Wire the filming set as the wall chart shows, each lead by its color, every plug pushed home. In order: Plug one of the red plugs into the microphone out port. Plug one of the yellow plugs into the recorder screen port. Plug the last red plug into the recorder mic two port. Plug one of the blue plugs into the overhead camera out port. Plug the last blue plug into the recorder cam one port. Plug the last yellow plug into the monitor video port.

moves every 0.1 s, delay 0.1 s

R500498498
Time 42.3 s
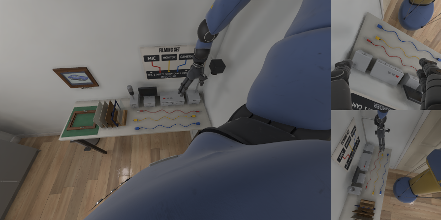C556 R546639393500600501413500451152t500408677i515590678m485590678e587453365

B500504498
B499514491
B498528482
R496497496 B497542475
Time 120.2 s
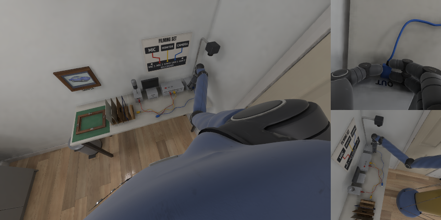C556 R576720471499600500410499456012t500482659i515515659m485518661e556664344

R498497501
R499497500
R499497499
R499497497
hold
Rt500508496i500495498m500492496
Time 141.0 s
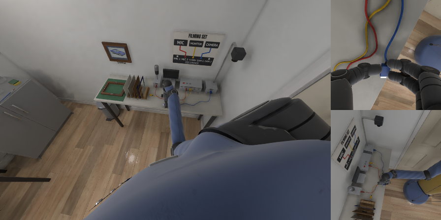C556 R501721417499600498521498402011t500480659i515512660m485516661e524682295

R499497499501500500500t500507497m500492496
Rt500506497i500497498m500493496
hold
R500497499t500505498i500498499
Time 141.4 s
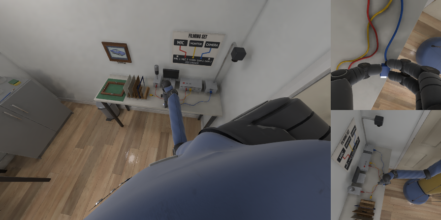C556 R501720417500600500521500402011t500480659i515512660m485516661e526683294

R504495501500502500500m500494497
R509491503500504500500
R517487506499508501500
R523485509499513501500
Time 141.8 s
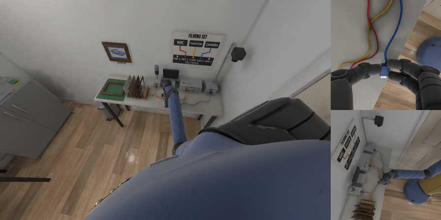C556 R504718418499600500517500401011t500480659i515511660m485516661e525682295

R526486511498516501500t500504497
R528488512498518501500
R528492512498519502500
R528495511499519502500
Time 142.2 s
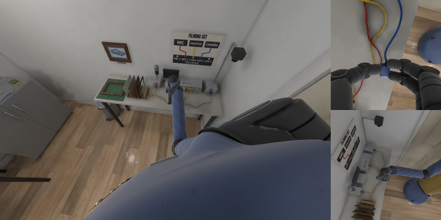C556 R513713423497600498497497400011t500480659i515511660m485516661e525681300

R528497511499520502500
R527497511499521502500t500505498
R526498510499521502500
R526498510500521502500
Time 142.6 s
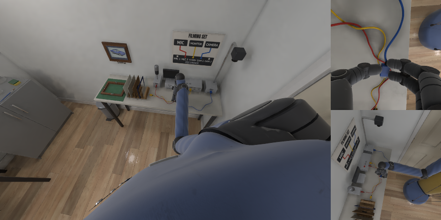C556 R525713428492600497468494405011t500480659i515511660m485516661e526680304

R526499510500521502500
R525498509500521502500
R525498509500521503500
R525498510501521503500
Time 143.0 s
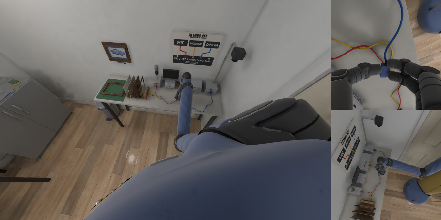C556 R536713433488599499441492420011t500480659i515511660m485516661e528680308

R525498510501521502500
R526498509501521502500
R526498510501521502500
R526498510501521502500
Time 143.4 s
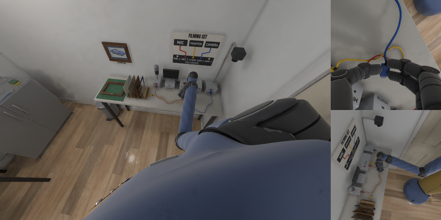C556 R548713438483598505418488444011t500480659i515511660m485516661e531679311

R526498510502521502500
R527498510502520502500
R528498510502520502500
R529498511502519502500
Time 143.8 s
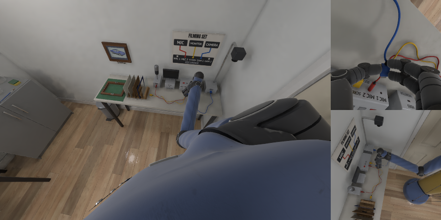C556 R559713443482598511405486471011t500480659i515511660m485516661e533678314

R529499511502518501500
R529499512502517501500
R526501513502514501500
R522504515502511500500
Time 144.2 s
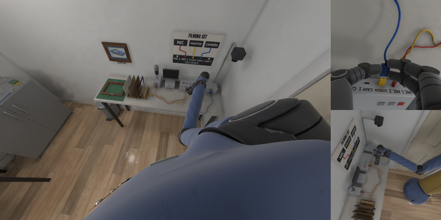C556 R569713448483597517402484493011t500480659i515511660m485516661e536678317

R516508514501506500500
R510509513
R504507510
R502505506
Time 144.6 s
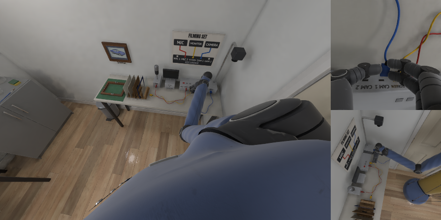C556 R576717454483597520402482502011t500480659i515511660m485516661e538676322

R500502501501501499500
R500500499
hold
Ri500499500m500493496
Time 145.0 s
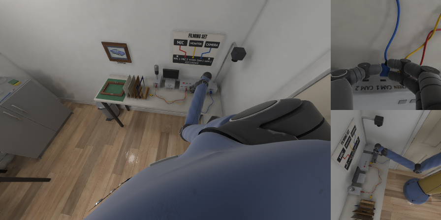C556 R577719456484597520401483503011t500480659i515511660m485516661e538675323

hold
R498498502499500499500
R498498505498500499500
R499498506t500504498
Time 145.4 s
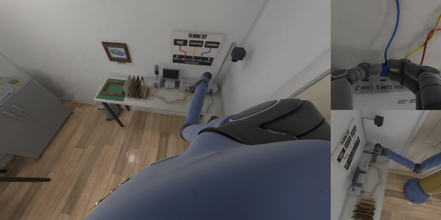C556 R577719457485597520401484503011t500480659i515511660m485516661e539675323

R500498505
R500499503
R500500501
R500500501
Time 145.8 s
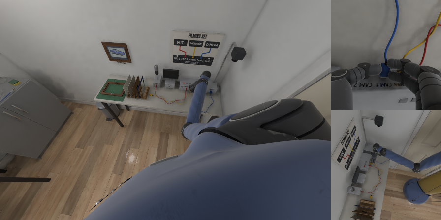C556 R577719459485597519401484503011t500480659i515511660m485516661e541674325

R500499501
hold
R500498500
hold
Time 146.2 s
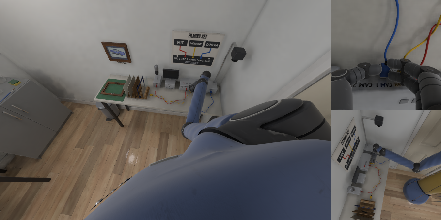C556 R577720460485597519401484503011t500480659i515511660m485516661e541674326

R500497500
R500497500
R500497501
hold
hold
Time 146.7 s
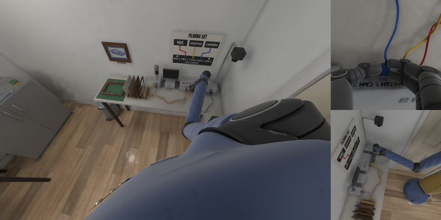C556 R577719460485597519401484503011t500480659i515511660m485516661e541674327

hold
R500497499499499500500
R500496500498499500500
R500497503
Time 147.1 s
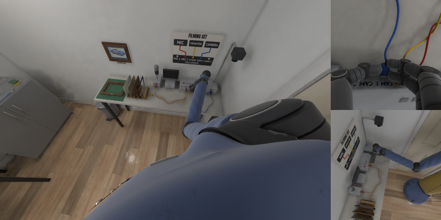C556 R577719460485597518401484503011t500480659i515511660m485516661e542674327

R500498506
R501498507
R501498507
R501498505
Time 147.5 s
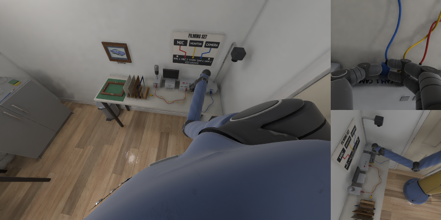C556 R578719463485597516401484503012t500480659i515512660m485516661e543672330

hold
Rt500505498i500497499m500494498
hold
Rm500494497
R500498502500500500500
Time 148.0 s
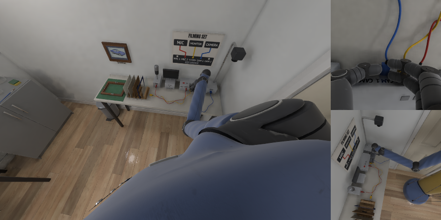C556 R578719463485597517401484503011t500480659i515512660m485516662e543672330

R500498500
R500498499
R499498498t500504498i500498499
hold
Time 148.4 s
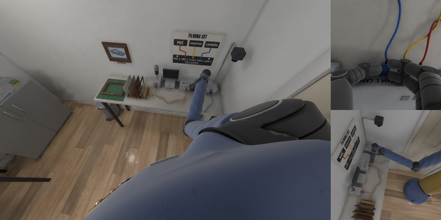C556 R578719462485597516401484502011t500480659i515512660m485516662e543672330

R499498498
Rt500503498m500495497
Ri500499500
Rt500502499m500497498
Rt500501500m500499500
Rt500499500i500501500m500501500
Rt500498500i500503500m500503500
R500498498t500496500i500504500m500504500
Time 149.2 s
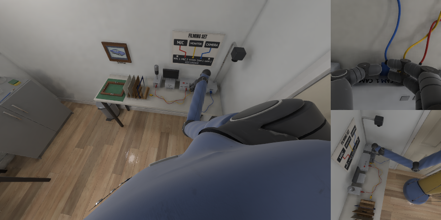C556 R577719462485597516401484503012t500479659i515512660m485516661e543673329

Rt500495500i500505500m500505500
Rt500497499i500508500m500505499
Rt500500499
Rm500502499
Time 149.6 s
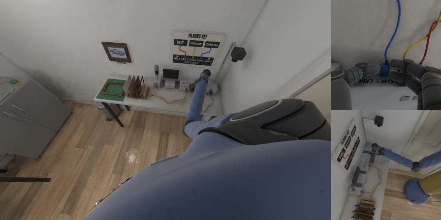C556 R577719462485597516401484503023t500475659i515519660m485521661e543673329

Rt500502500
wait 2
R499496499m500499500
R498489499
R495482498500499500500
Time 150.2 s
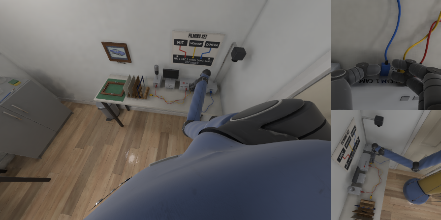C556 R577718462485597516401484503023t500477659i515522660m485522660e543673329

R481481497500495500500
R466485497499491499500
R455491496498487498500e494499500
R452496496498485498500e493499500
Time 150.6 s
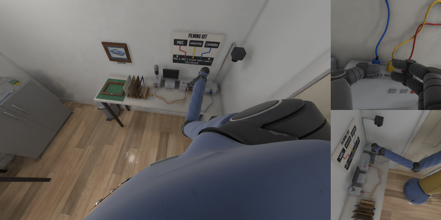C556 R570712461484598515401485496022t500477659i515522660m485521660e541673329

R451499496499483499500e489499501
R453499496499482499500
R454499496498481498500
R454498496498480498500
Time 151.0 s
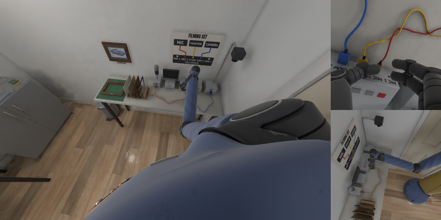C556 R548712460485598508405488470022t500477659i515522660m485521660e537673327

R455498496499480498500
R455499496499480498500
R456499496499479498500
R456499496500479498500
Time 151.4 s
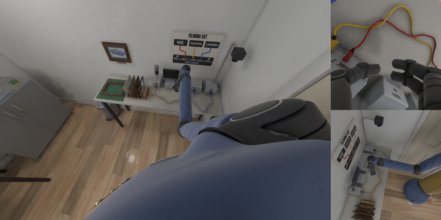C556 R532712458487599503415491447022t500477659i515522660m485521660e534672328

R456498496500479497500
R456498496500479497500
R456498497500479498500
R455499496501479498500
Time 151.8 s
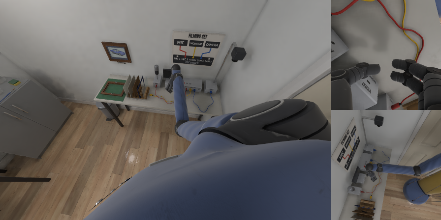C556 R512712457492600499438494422022t500477659i515522660m485521660e528671330

R455500495501480498500
R455501495501481498500
R453501495501481498500
R452503495501482498500
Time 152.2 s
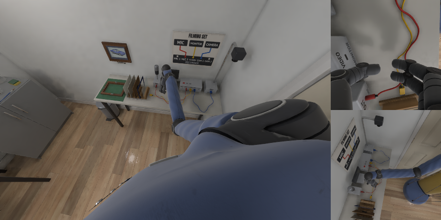C556 R493713455497600498463497407022t500477659i515522660m485521660e523669331

R453503496501483499500
R453504495501485499500
R456502495502488499500
R463502495501491500500
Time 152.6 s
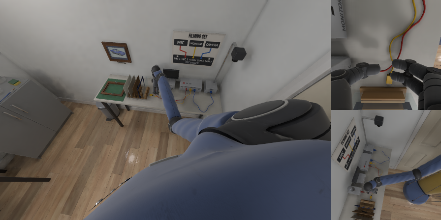C556 R474715454500600499486499401022t500477659i515522660m485521660e518666334

R473501497501495501500
R481500498
R491500498
hold
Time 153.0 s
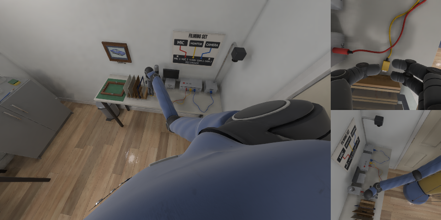C556 R463716453500600500492500400022t500477659i515522660m485521660e515665335

hold
R500498499500500500500
Rt500496500i500504500m500504500
R499502499t500494500i500506500m500506500
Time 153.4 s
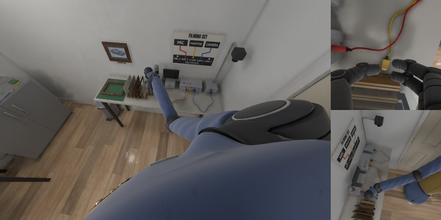C556 R463717453500600500492500400022t500477659i515522660m485521660e515665334

R499507498
R499513498500501500500
R499517498
R499518498500501500500
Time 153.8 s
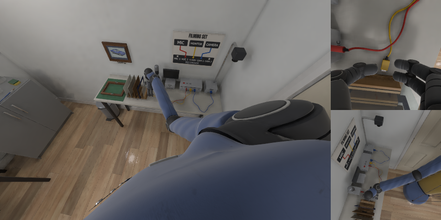C556 R463720453500600500492500400033t500471659i515527660m485527660e516665335

R499516498
R499512498
R499509499
R500505499
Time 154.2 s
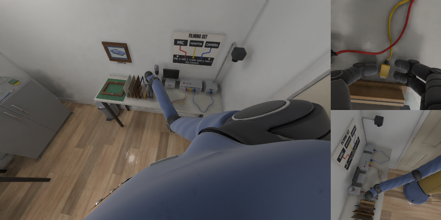C556 R462728453500600499491499400034t500471659i515528660m485527660e517666335

R500503499
hold
hold
R500499498t500510500i500492500m500492500
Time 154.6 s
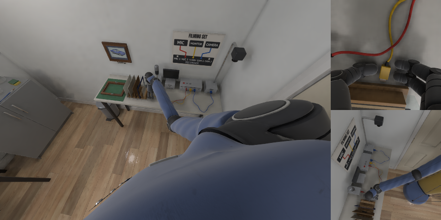C556 R462729453500600500491500400034t500471659i515527660m485527660e517666335

R500497498t500514500i500488500m500488500
Ri500488500m500488500
R499497499t500500499i500499499m500499499
Rt500505496i500495497m500494497
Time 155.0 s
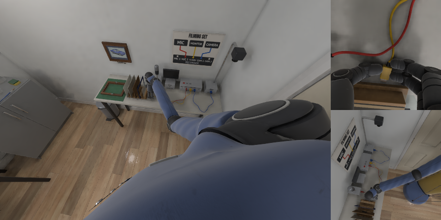C556 R463729453500600500491500400015t500481659i515518660m485519661e517666335

Rt500511492i500491495m500490494
Rt500513492i500490495m500488494
Rt500513493i500491496
R500495499i500491496m500488495
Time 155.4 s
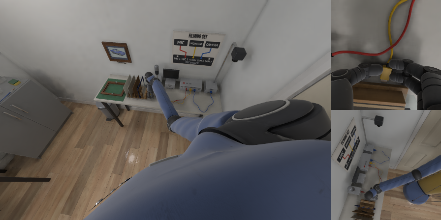C556 R462729453500600500491500400013t500482657i515516658m485519659e517666335

R500492499
R500489499
R500488499
R500486499500501500500
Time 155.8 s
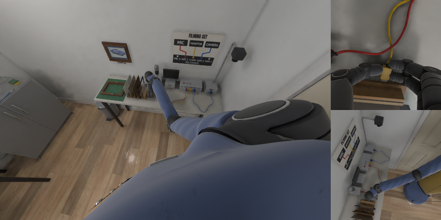C556 R463726453500600500491500400012t500482658i515515659m485519660e517666335

R500486499t500512494i500492497
R500488499t500511494
R499491499m500489495
R499494499
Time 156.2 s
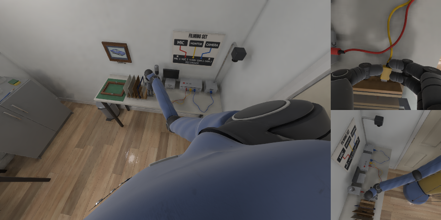C556 R462721453500600500490500401012t500482658i515515659m485519660e516665335

Ri500493497m500489496
Rt500510495
hold
hold
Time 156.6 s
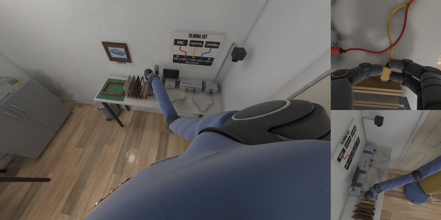C556 R462721453500600500490500401012t500482658i515515659m485518660e515665335

R501494496500501500500
R501488492500504500500i500494497m500490496
R502480488500508500500t500510495
R503474485500511500500e503506491
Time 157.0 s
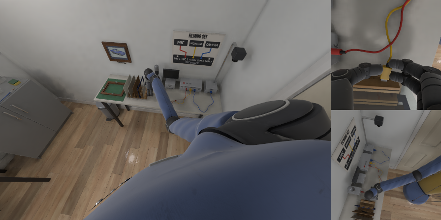C556 R463717450500600500484500401012t500482658i515515659m485518661e515667332

R506472484500515500500e506506491
R510473484500517500500
R516475487500518500500t500509495
R520479488500519500500
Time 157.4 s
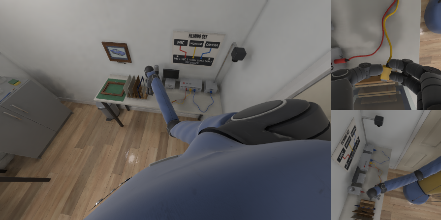C556 R467706445499600501462500408012t500482658i515515659m485518661e518670327

R524483491499520500500
R526487494499520499500
R528491497499520499500
R527494500500520500500
